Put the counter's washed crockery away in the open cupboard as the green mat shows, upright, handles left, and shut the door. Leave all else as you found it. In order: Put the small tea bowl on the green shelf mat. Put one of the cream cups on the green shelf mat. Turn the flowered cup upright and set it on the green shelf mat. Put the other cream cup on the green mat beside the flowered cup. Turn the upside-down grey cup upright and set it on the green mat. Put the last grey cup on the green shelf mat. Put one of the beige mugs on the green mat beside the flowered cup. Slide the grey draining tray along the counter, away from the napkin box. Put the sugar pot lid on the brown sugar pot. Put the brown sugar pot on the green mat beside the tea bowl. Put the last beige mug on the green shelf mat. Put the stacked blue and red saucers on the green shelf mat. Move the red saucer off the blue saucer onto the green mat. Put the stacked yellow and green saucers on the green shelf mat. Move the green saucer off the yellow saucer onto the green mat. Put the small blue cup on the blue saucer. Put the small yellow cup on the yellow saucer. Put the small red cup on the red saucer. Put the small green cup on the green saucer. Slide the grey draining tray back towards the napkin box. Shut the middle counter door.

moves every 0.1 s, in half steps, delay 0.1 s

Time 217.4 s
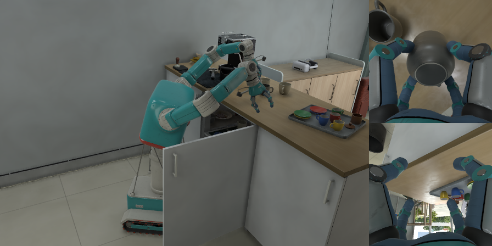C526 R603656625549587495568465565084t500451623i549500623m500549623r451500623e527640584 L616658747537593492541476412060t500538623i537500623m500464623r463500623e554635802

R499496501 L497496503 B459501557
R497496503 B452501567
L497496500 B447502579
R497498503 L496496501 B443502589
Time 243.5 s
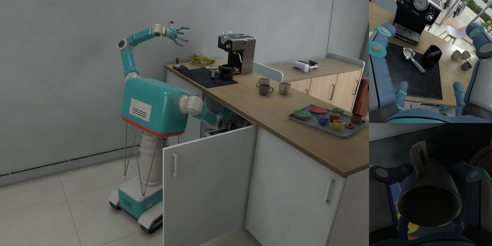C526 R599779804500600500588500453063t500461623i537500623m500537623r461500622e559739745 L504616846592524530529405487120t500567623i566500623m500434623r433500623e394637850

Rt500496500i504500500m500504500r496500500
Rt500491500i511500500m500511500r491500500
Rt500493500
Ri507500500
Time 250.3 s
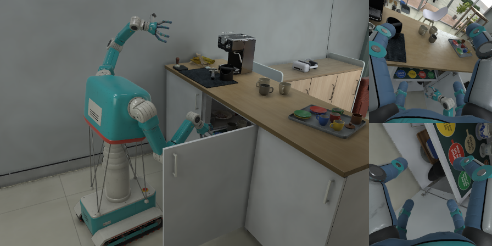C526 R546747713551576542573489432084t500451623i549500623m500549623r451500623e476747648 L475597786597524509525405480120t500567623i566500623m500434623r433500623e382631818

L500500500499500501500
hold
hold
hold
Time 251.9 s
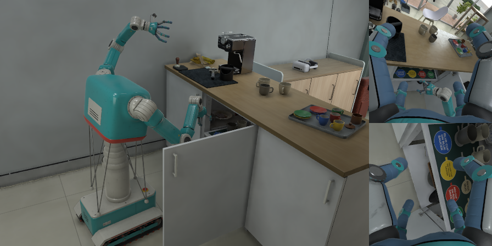C526 R538727744528580554591496458084t500451623i549500623m500549623r451500623e509723659 L476598786597524509525405481120t500567623i566500623m500434623r433500623e383631819

R496438521482492507500e572396520
R506432508480500509500e565386519
R514430497479506510500e557382513
R522424485479512507500e548378508
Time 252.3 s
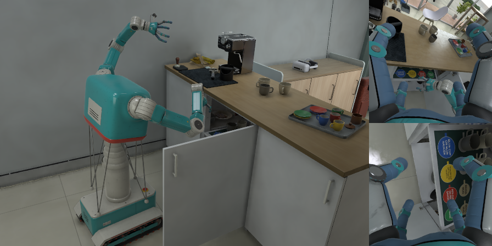C526 R537716748522587544592496462084t500451623i549500623m500549623r451500623e520706662 L476598786597524509525405481120t500567623i566500623m500434623r433500623e383631819

R526418476482518507500e537380499
R528410468483522509500e527382495
R528408463486526509500e518388493
R528408460489528509500e511394486
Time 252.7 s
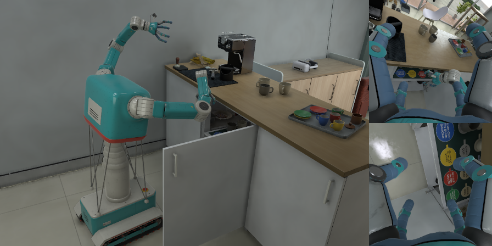C526 R543699743521593529587495451084t500451623i549500623m500549623r451500623e528680662 L476598786597524509525405481120t500567623i566500623m500434623r433500623e383631819

R525408457493528507500e505402480
R519412457496526507500e500414480
R515418462497524509500e495426479
R512428464500522508500e494436480 Le500502500
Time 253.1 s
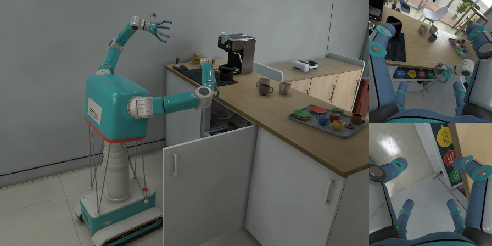C526 R548681734520596519576497435084t500451623i549500623m500549623r451500623e530659658 L476597786597524509525405481120t500567623i566500623m500434623r433500623e383631819

R508442469500520506500e494454483
R505450474501516504500e494462486
R501464482500510503500e494472489
R501480490501504501500
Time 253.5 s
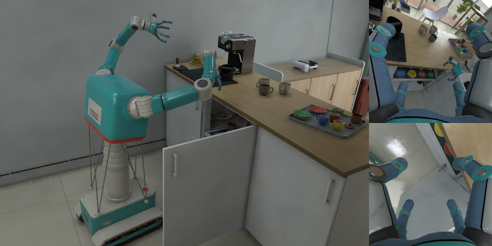C526 R550667727518597516564501424084t500451623i549500623m500549623r451500623e528646654 L476598786597524509525405481120t500567623i566500623m500434623r433500623e383632819

hold
R499496499
hold
hold
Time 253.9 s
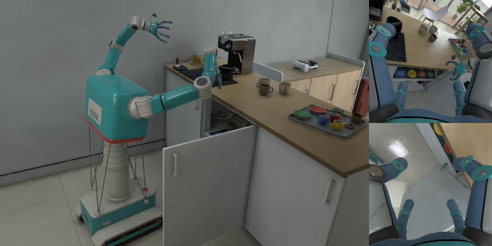C526 R551666726517597517564502423084t500451623i549500623m500549623r451500623e528646654 L476598786597524509525405481120t500567623i566500623m500434623r433500623e384632819

B501500500
B506500499
B514500498
B524500497
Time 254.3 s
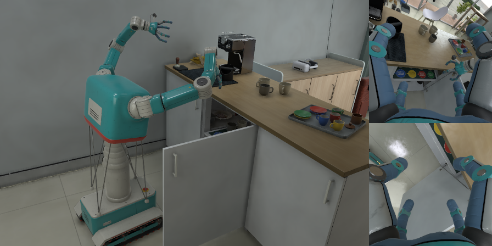C526 R552665727518597517564502423084t500451623i549500623m500549623r451500623e531646655 L477597787597524509525405481120t500567623i566500623m500434623r433500623e386632821

B534500496
B543499496
B550499496
R500498500 B557499497
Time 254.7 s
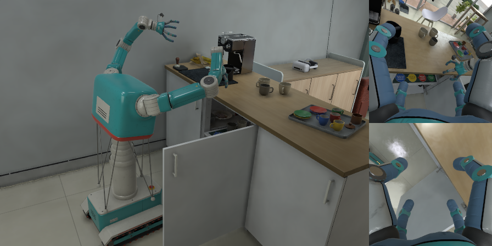C526 R566666733518597516562502422084t500451623i549500623m500549623r451500623e544646662 L492597795597524507525405480120t500567623i566500623m500434623r433500623e404632831

B562499497
B566499495
B568498495
B569498495
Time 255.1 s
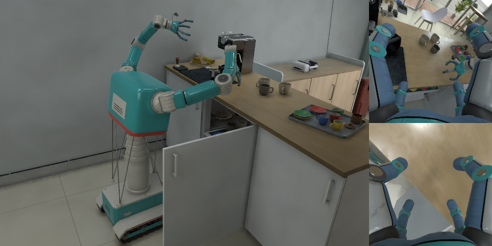C526 R586666744518597516561502420084t500451623i549500623m500549623r451500623e561646672 L514598806597524505525405480120t500567623i566500623m500434623r433500623e423632843

B569498498
B567498501
B562498502
B556498505
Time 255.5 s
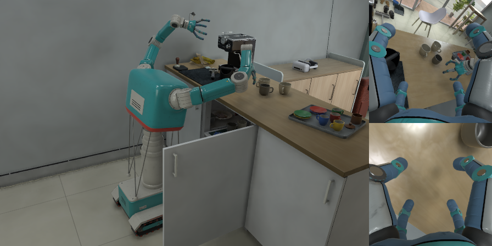C526 R612666754519597515558502418084t500451623i549500623m500549623r451500623e584646683 L543598820597524501524405479120t500567623i566500623m500434623r433500623e453632859

B549498507
B542499508
B534499508
B524499508
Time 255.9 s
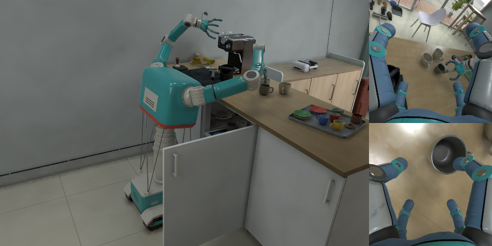C526 R631666763519597515556502417084t500451623i549500623m500549623r451500623e602646692 L563598829597524500524405478120t500567623i566500623m500434623r433500623e474632870

B514499509
hold
hold
hold
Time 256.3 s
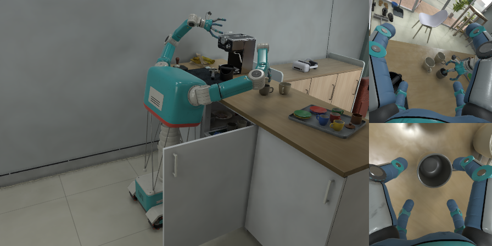C526 R637666768519597515557502418084t500451623i549500623m500549623r451500623e609646697 L568598834597524501524405479120t500567623i566500623m500434623r433500623e478632874

hold
hold
hold
hold
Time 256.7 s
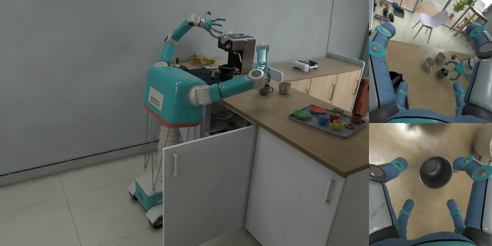C526 R637666768519597515557502418084t500451623i549500623m500549623r451500623e609646697 L567598834597524501524405479120t500567623i566500623m500434623r433500623e478632874

R506506500497500503500t500498501i502500500m500502500r499500500
R513518501496500504500
R517528503494502509500
R517532503493502510500
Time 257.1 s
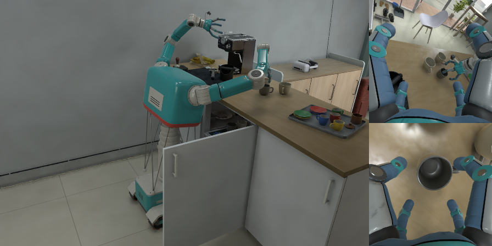C526 R638668768517598513557501418087t500450623i550500623m500550623r450500624e609646698 L567598834597524501524405479120t500567623i566500623m500434623r433500623e478632874

R513536501492502511500
R507536501492500509500
R504534501492500509500
R501532501492500509500
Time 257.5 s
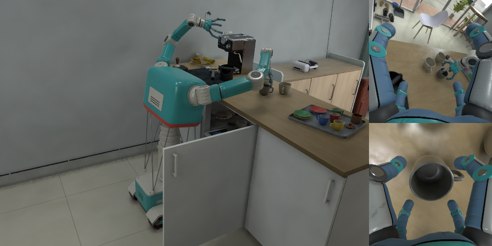C526 R641676769509599508556501417088t500449624i550500623m500550623r450500624e609650703 L567598834597524501524405479120t500567623i566500623m500434623r433500623e478632874

R500530500493500510500
R499528499494500509500
R499524499494500506500
R499518499496500504500
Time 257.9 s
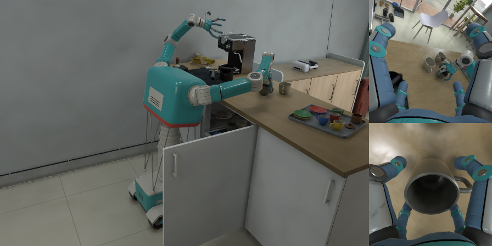C526 R641683769502600502556501417088t500449624i550500623m500550623r450500624e609653706 L567598834597524501524405479120t500567623i566500623m500434623r433500623e478632874

R499508499497500503500
hold
hold
hold
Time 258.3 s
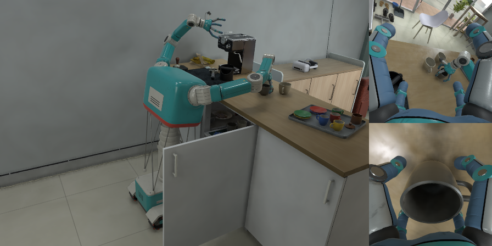C526 R641686769500600500556500417088t500449624i550500623m500550623r450500624e609654707 L567598834597524501524405479120t500567623i566500623m500434623r433500623e478632874

hold
Rt500505500i495500500m500495500r504500500
hold
Rr504500500
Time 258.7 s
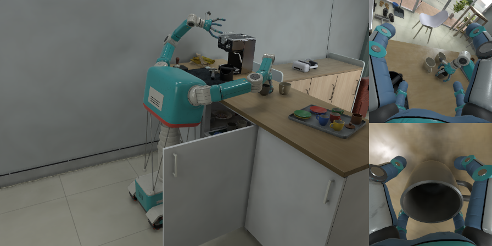C526 R641686769500600500556500417087t500450624i550500623m500550623r450500624e609654707 L567598834597524501524405479120t500567623i566500623m500434623r433500623e478632874

Rt500503500i495500500m500495500r505500500
Ri495500500m500495500
Rt500504500i495500500m500495500r505500500
Rt500504500i495500500m500495500r505500500
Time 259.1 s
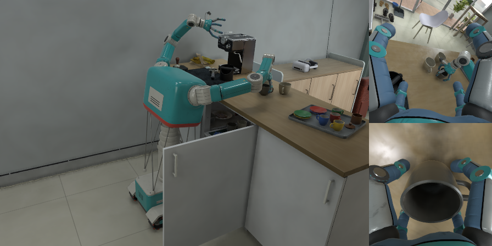C526 R641686768500600500556500417076t500455624i544500623m500544623r456500623e609654707 L567598834597524501524405479120t500567623i566500623m500434623r433500623e478632874

Rt500505500i495500500m500495500r505500500
Rt500505500i495500500m500495500r505500500
Rt500505500i495500500m500495500r505500500
Rt500506500i499500500m500498500r501500500
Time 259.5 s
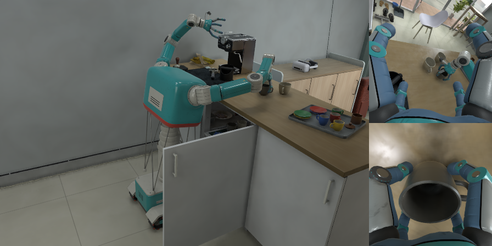C526 R641686768500600500556500417066t500460624i539500623m500539623r460500624e609654707 L567598833597524501524405479120t500567623i566500623m500434623r433500623e478632874

Rt500504499i495500499m500495499r505500499
Rt500509498i486500497m500486497r514500497
R499498501t500514496i478500494m500478494r522500494
Rt500515495i478500493m500478493r522500493
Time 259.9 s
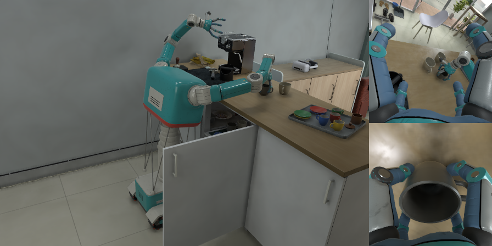C526 R641686768500600500556500417063t500462624i538500623m500538623r462500623e609654707 L567598833597524501524405479120t500567623i566500623m500434623r433500623e478632874

Rt500514496
R499496499i479500494r521500494
Rm500479494
hold
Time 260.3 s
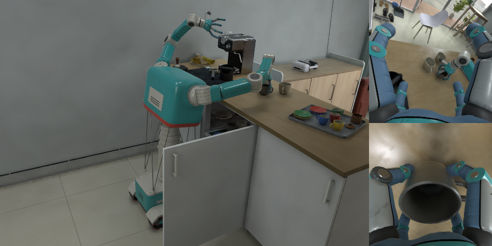C526 R641686769500600500556500417061t500463623i537500623m500537623r462500623e609654707 L567598833597524501524405479120t500567623i566500623m500434623r433500623e478632874

hold
R499488499
R499480499501500499500
R497468500506500494500e498476490 Le500500500
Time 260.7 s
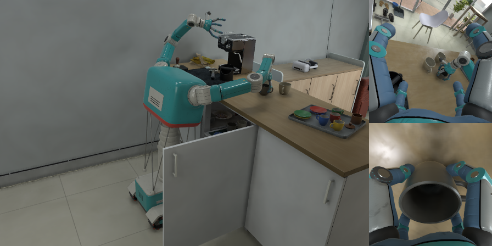C526 R641686769500600500556500417061t500463623i537500623m500537623r462500623e608654707 L567598833597524501524405479120t500567623i566500623m500434623r433500623e478632874

R499458499507500490500e497468480
R497448497511500486500e500468475
R494442497514500483500e499472466 L497498500
R489442492515500481500
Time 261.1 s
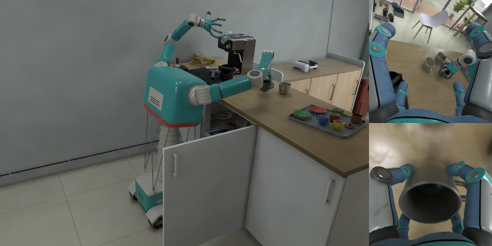C526 R641678769507600505556500417061t500463623i537500623m500537623r462500623e608648704 L567597833597524501524405479120t500567623i566500623m500434623r433500623e478631874

R483442486515500479500
R474444481515500479500
R467452477515500481500
R468464475511500486500
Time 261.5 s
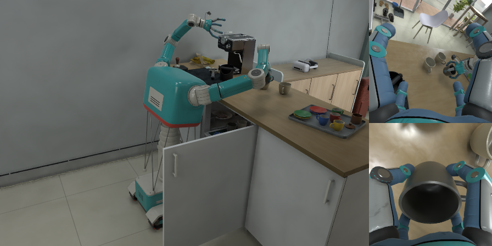C526 R638666766522596516556501417061t500463623i537500623m500537623r462500623e608644694 L567598834597524501524405479120t500567623i566500623m500434623r433500623e478632874

R473472479508500489500
R483484489
R493492496
R499498499
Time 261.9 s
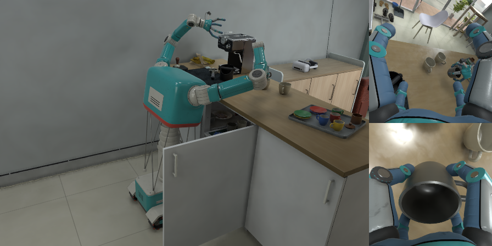C526 R633660763530593523556502417061t500463623i537500623m500537623r462500623e608642686 L567598833597524501524405479120t500567623i566500623m500434623r433500623e478632874

hold
B500500501
R499496499 B495500502
B486500503
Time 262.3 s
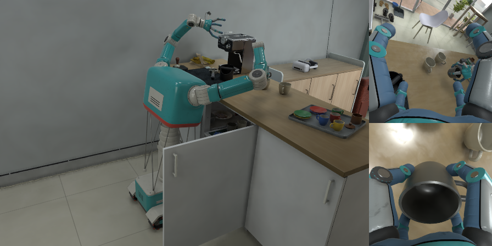C526 R633660763530593523556502417061t500463623i537500623m500537623r462500623e607642685 L567598834597524501524405479120t500567623i566500623m500434623r433500623e477632873

B477500505
R493492496501500499500 B468500506
B458500507
L497496497 B450500509
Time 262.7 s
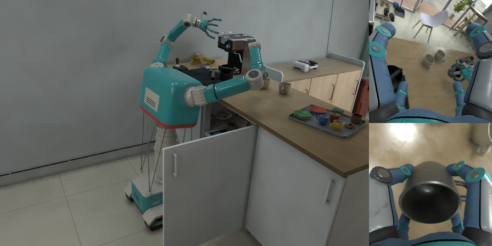C526 R625660759530593523557502418061t500463623i537500623m500537623r462500623e601642682 L558598830597524502524405479120t500567623i566500623m500434623r433500623e469632869

B443500510
B439500512
B435501513
B431501514
